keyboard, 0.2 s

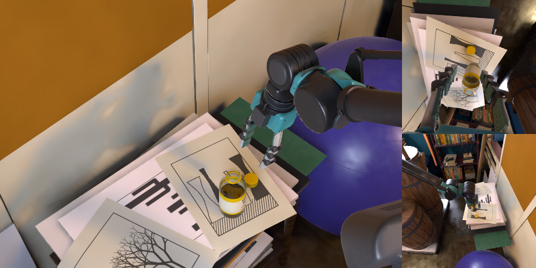R 101 1171 842, -22 97 -5, 61 10 -79, 56. Camera 1937, -1 80 60, 100 2 0

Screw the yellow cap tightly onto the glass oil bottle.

> f38 w14 i4 q20 l6
